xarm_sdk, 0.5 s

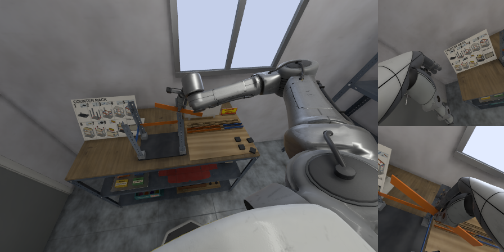R 651 -193 1158, 6 22 -97, 94 -35 -2, 0, tips 17 43 134, 24 58 136, 6 57 135, -11 55 131. L 537 442 1434, 0 0 -100, -100 0 0, 104, tips 9 10 133, 25 -112 135, 7 -113 135, -11 -113 131. Base. Head -23 47. Camera 130 -30 1601, 63 -26 -73, -39 -92 0
right.set_servo_cartesian([651.5, -192.8, 1158.3, -179.1, -13.0, 69.2])
right.set_gripper_position(0)
right.move_thumb(17.3, 43.2, 134.4)
right.move_index(24.4, 58.1, 135.5)
right.move_middle(6.3, 57.1, 135.2)
right.move_ring(-10.9, 55.3, 131.4)
left.set_servo_cartesian([537.0, 441.8, 1433.6, 179.8, 0.0, -90.0])
left.set_gripper_position(850)
left.move_thumb(8.8, 9.9, 133.1)
left.move_index(24.9, -112.5, 134.8)
left.move_middle(6.5, -112.6, 135.3)
left.move_ring(-11.3, -113.2, 131.3)
base.move(0.0, 0.0, 0.0)
head.move(-22.8, 46.9)

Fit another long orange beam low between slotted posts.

right.set_servo_cartesian([644.8, -83.6, 1089.3, -181.3, -3.3, 79.5])
right.move_thumb(16.3, 59.3, 128.4)
right.move_index(22.7, 48.3, 131.6)
right.move_middle(6.0, 53.6, 133.1)
right.move_ring(-10.9, 53.3, 130.5)
left.set_servo_cartesian([536.8, 442.4, 1433.4, 179.9, 0.0, -90.0])
base.move(0.1, 0.1, 0.0)
head.move(-22.9, 47.0)
